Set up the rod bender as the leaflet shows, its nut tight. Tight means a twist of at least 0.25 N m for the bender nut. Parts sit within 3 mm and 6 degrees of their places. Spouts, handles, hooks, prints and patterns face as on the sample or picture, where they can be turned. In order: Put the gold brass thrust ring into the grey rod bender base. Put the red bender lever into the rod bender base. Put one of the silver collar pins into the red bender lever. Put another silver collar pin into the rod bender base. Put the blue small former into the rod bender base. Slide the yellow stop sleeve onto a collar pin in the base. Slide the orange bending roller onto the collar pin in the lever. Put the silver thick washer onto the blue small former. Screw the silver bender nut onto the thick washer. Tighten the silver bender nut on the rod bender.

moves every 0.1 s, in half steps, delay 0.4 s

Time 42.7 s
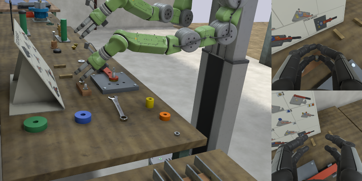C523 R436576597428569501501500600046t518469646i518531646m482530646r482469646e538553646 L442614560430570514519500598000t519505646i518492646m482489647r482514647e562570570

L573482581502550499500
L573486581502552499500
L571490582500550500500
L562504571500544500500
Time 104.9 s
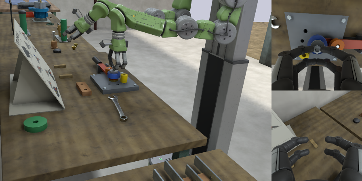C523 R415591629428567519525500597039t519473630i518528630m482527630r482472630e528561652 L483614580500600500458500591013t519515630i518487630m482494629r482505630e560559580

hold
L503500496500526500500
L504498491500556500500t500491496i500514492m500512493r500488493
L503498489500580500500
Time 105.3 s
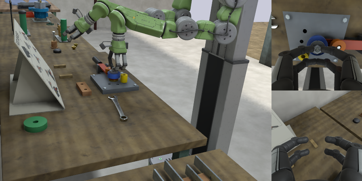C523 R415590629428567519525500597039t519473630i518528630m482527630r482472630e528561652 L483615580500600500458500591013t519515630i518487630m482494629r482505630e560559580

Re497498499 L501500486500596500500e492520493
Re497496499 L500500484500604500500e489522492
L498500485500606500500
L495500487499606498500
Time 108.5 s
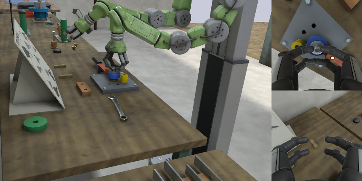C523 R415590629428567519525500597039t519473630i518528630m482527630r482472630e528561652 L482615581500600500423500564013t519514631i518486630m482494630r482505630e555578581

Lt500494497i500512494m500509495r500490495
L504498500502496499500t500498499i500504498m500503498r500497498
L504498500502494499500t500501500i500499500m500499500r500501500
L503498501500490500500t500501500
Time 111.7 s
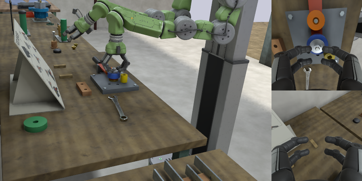C523 R415590629428567519525500597039t519473630i518528630m482527630r482472630e528562652 L481615574500600500586500552024t519520630i518480631m482481630r482519630e559558578

Re497502499 L503498517500390500500e497496506
L500500516500396500500e494500506
L500496512500422500500e493500504
L501498506500454500500
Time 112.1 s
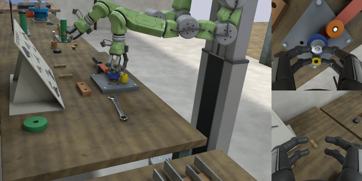C523 R415590629428567519525500597039t519473630i518528630m482527630r482472630e528562652 L484615577500600501519499598024t519520630i518480631m482481630r482519630e561557580

L499498503500478500500
Re500486500 Le493500499
hold
hold
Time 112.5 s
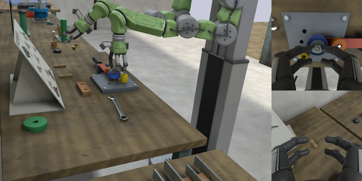C523 R415591629428567519525500597039t519473630i518528630m482527630r482472630e528563652 L483615580500600500454500589024t519520630i518480631m482481630r482519630e561557581

L504500500500502500500t500497500i500503500m500502500r500498500
Lt500495500i500505500m500504500r500495500
L503498498500504500500m500504500
L503498498500506500500t500499500i500505500m500504500r500495500
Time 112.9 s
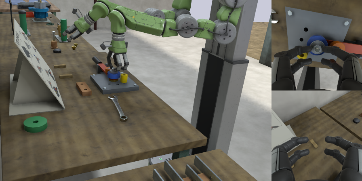C523 R415590629428567519525500597039t519473630i518528630m482527630r482472630e528561652 L483615580500600500449500586024t519520630i518480631m482481630r482519630e560557581

L503500498500506500500t500502500i500505500m500504500r500495500
L503500498500506500500i500501500m500504500r500495500
L503498498500510500500i500499500m500504500r500495500
L503500498500516500500m500504500r500495500
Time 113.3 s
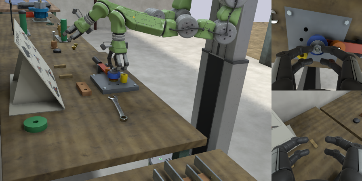C523 R415591629428567519525500597039t519473630i518528630m482527630r482472630e528561652 L483615580500600500451500587017t519517631i518484631m482484630r482515630e560557581

L503500498501524502500m500504500r500495500
L504498495501534502500m500504500r500495500
L504498491500552500500m500505500
L503500489500570500500
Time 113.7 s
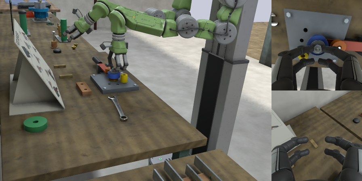C523 R415590629428567519525500597039t519473630i518528630m482527630r482472630e528561652 L483615580501600500457500590018t519519631i518485631m482488630r482510630e560557580

L502498487500588500500t500495499i500503499m500502499r500498499
L500498484498602501500t500492497i500509496m500506496r500492495
Re497498499 L496500484498608501500t500489495i500513493m500511492r500488492e489522492
Re497496499 L494500485500610500500i500513493m500512492r500487491e484522493
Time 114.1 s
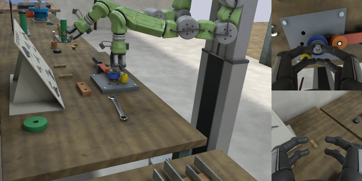C523 R415591629428567519525500597039t519473630i518528630m482527630r482472630e528561652 L484615578500600500488500599019t519519631i518484631m482492631r482506631e561559580

L490498487500610500500t500490495i500513493m500513492r500487492
L490498490500610500500
L487498493500610500500
L486498496500610500500
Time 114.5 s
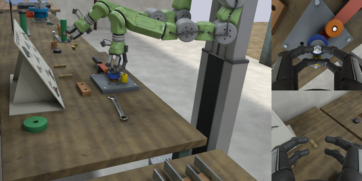C523 R415591629428567519525500597039t519473630i518528630m482527630r482472630e529561652 L483615575500600500560500580013t519515630i518487630m482493630r482504630e559563579

L488498500501608502500
L488498502501608502500
L489498504500610500500
L490498508500610500500
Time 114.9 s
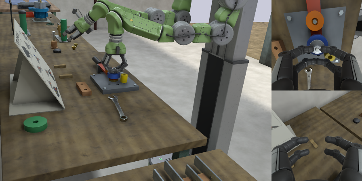C523 R415591629428567519525500597039t519473630i518528630m482527630r482472630e529560652 L479615574500600500600500509013t519515630i518486630m482493630r482504630e555565578

L492498511500610500500
L495498512500610500500
L499500514500610500500
L503498514501610502500
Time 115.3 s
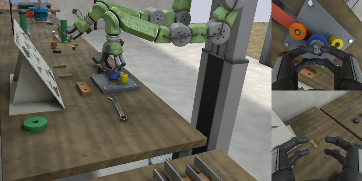C523 R415591629428567519525500597039t519473630i518528630m482527630r482472630e529560652 L476615575500600500574500433013t519514630i518486631m482493630r482504630e552567578

L505498513501610502500
L510498513500610500500
L513498511500610500500
L515498510500610500500
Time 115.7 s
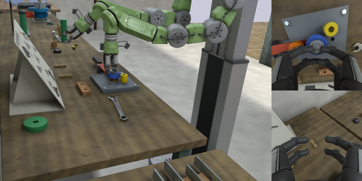C523 R415591629428567519525500597039t519473630i518528630m482527630r482472630e529560652 L475615578500600500500500400013t519514630i518486631m482493630r482504630e550569580

L517498506500610500500
L518498504501610502500
L521498500501610502500
L520498495500610500500e512508500
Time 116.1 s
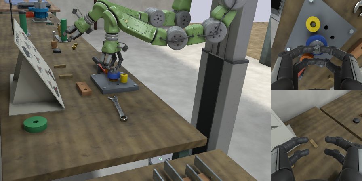C523 R415591629428567519525500597039t519473630i518528630m482527630r482472630e529560652 L476615581500600500427501432012t519514630i518485631m482493630r482504630e551573581

L519498494500610500500i500515491
L517498490500606500500
L515498489500592500500
L510498490500570500500
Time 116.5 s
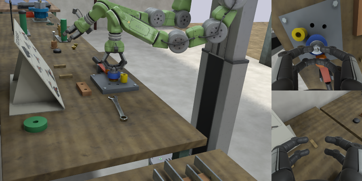C523 R415591629428567519525500597039t519473630i518528630m482527630r482472630e529560652 L480615583500600501400500509012t519514630i518486631m482493630r482504630e554576581

L508498493500540500500
hold
Li500514492
hold
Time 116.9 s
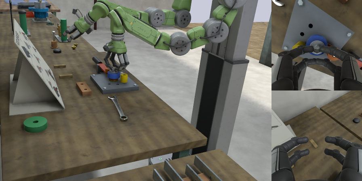C523 R415591629428567519525500597039t519473630i518528630m482527630r482472630e529560652 L482616581500600500432500573012t519514630i518486630m482493630r482504630e555579581

Lt500493497i500511495m500510495r500490494
L502498499500496500500t500498499i500504498m500504498r500496498
L502498499500494500500t500501500i500499500m500499500r500501500
L502498499501494502500t500501500
L502500499500490500500t500502500i500498500m500498500r500502500
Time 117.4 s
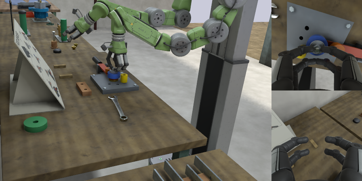C523 R415591629428567519525500597039t519473630i518528630m482527630r482472630e529560652 L483616581501600500441500580012t519515630i518486630m482493630r482504630e555579581

L501500502500474500500i500498500m500498500r500502500
L497498504500454500500t500505500i500494500m500493500r500507500
L494498506500430500500t500507500m500490500r500513500
L490498508500412500500i500496500
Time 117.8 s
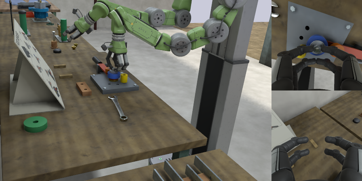C523 R415591629428567519525500597039t519473630i518528630m482527630r482472630e529560652 L483616581500600500437500578016t519517631i518485631m482491630r482506631e555579581

L490498506500400500500t499501500i500499500
L488498502500394500500t500498500i500501500
L486498499500390500500t500497500
L486498496500390500500t500497500e489484497
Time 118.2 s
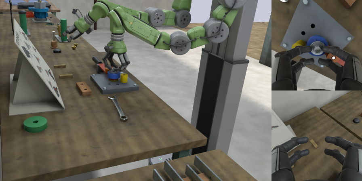C523 R415591629428567519525500597039t519473630i518528630m482527630r482472630e529560652 L481616582500600500408500538028t519523631i518480631m482483630r482516631e554576581

L487498493499390503500e487490498
L490498490498390501500
L492498486500390500500
L496498484501388502500
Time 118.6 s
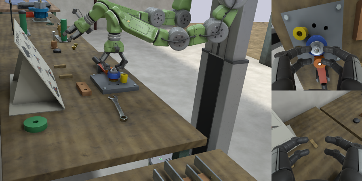C523 R415591629428567519525500597039t519473630i518528630m482527630r482472630e529560652 L477616582501600500409501458025t519521631i518480631m482481631r482519631e552571581

L498498485501388502500
L502498483500390500500
L506498483500390500500
L509498483500388500500
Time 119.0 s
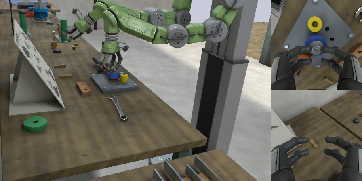C523 R415591629428567519525500597039t519473630i518528630m482527630r482472630e529560652 L475616579500600500470500405023t518520631i518480631m482481631r482519631e551568580

L511498487500390500500
L515498489500390500500e507494496
L517500490500390500500
L518500492500390500500
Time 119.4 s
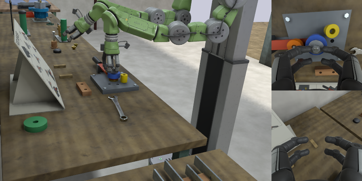C523 R415591629428567519525500597039t519473630i518528630m482527630r482472630e529560652 L475616575500600500551500414023t518520631i518480631m482481631r482519631e552564579

L519498496500390500500
L519498501500388500500
L519498505500390500500
L518498508500390500500
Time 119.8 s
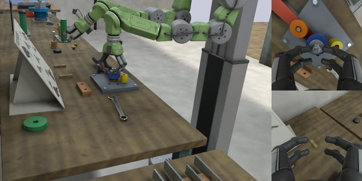C523 R415591629428567519525500597039t519473630i518528630m482527630r482472630e529560652 L478616573500600500598500481023t518520631i518480631m482481631r482519631e555562578

L516498512500388500500
L512500514500388500500e507490505
L511498515500390500500e505502504
L507500517500390500500e500502504
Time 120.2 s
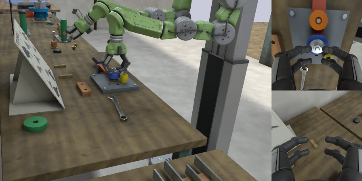C523 R415591629428567519525500597039t519473630i518528630m482527630r482472630e529560652 L482615574500600500580500560023t518520631i518480631m482481631r482519631e559558578

L503498517500388500500e498500505
L500498516500394500500e496496505
Re496504497 L500498512500422500500
L499498507501452502500
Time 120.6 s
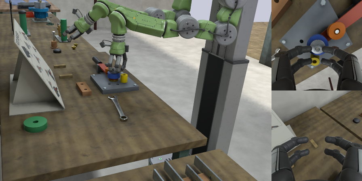C523 R415591629428567519525500597039t519473630i518528630m482527630r482472630e529560652 L484616577500600500509500600023t518520631i518480631m482481631r482519631e561557580

L502500503501478502500
L503498501500494500500
hold
hold
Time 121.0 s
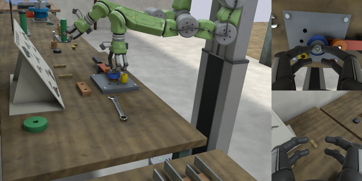C523 R415591629428567519525500597039t519473630i518528630m482527630r482472630e528560652 L483616580500600500451500587024t518520631i518480631m482481631r482519631e561556581

L502500499500502500500t500497500i500503500m500503500r500497500
Lt500495500i500505500m500505500r500495500
L503498498500504500500i500505500r500495500
Lt500496500i500505500m500505500r500495500
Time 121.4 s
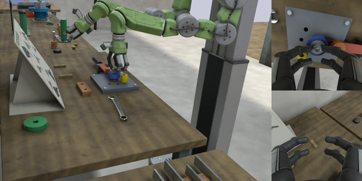C523 R415590629428567519525500597039t519473630i518528630m482527630r482472630e528560652 L483615580500600500449500586024t518520631i518480631m482481631r482519631e560556581

L504498500500506500500t500502499i500505500m500505500r500495500
L503500498500508500500i500501500m500505500r500495500
L503500498500512500500i500500499m500505500r500495500
L503498498501516502500m500505500r500495500
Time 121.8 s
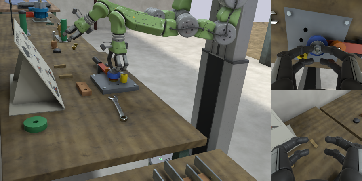C523 R415591629428567519525500597039t519473630i518528630m482527630r482472630e528560652 L483615580500600500451500587016t518516632i518485631m482486631r482515631e560556581

L503498498501524502500m500505500r500495500
L504498495500534500500t500498500m500502500r500497500
L505498493500550500500t500495499i500505498m500503498r500497498
L503498489500570500500t500493497i500509496m500506495r500494495
